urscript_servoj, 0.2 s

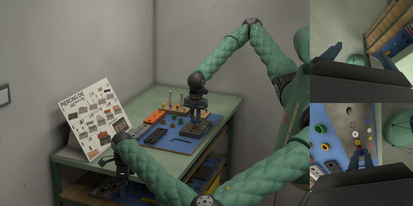R joints -15 110 3 138 94 -67 -15, 489 -419 82, 1 1 -100, -91 42 0, 16. L joints 71 33 -75 95 74 -96 59, 814 91 -3, 0 0 -100, 0 -100 0, 110. Torso joints 586. Base. Camera 682 1642 960, 0 -94 -35, -100 0 0
servoj([-0.2691, 1.9176, 0.0607, 2.4043, 1.6337, -1.1616, -0.2616]) # right
rq_move(217) # right
servoj([1.2383, 0.5684, -1.3023, 1.6575, 1.2938, -1.6720, 1.0362]) # left
rq_move(0) # left
set_torso([0.586])
set_base([0.000, 0.000, 0.0000])

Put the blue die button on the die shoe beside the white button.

servoj([-0.0988, 1.9124, -0.1191, 2.3974, 1.6376, -1.1658, -0.3277]) # right
rq_move(254) # right
servoj([1.2376, 0.5687, -1.3026, 1.6568, 1.2934, -1.6712, 1.0356]) # left
set_base([0.000, 0.000, -0.0002])
